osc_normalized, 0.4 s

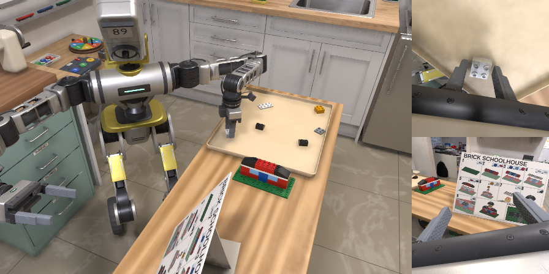R 640 -246 213, 40 91 -7, 87 -36 33, 110. L 257 328 26, 0 0 -100, 99 -11 0, 44. Base. Camera 1235 -91 818, -75 25 -61, 31 95 1

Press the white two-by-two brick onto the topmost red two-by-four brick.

[0.000, 0.000, 0.000, 0.000, 0.000, 0.000, -1.00, 0.000, 0.000, -0.015, 0.000, 0.000, 0.000, 0.20, 0.000, 0.000, 0.000]
